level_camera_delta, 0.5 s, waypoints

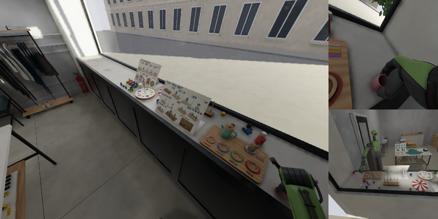R 576 635 158, 0 100 0, 100 0 -4, 35, tips 15 21 124, 24 72 125, 6 71 125, -10 40 64. Base. Camera 672, 0 63 77, 100 0 0

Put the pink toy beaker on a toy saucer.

R476468529500483500485t501512498i500492499m500493498r500500495 B500500500
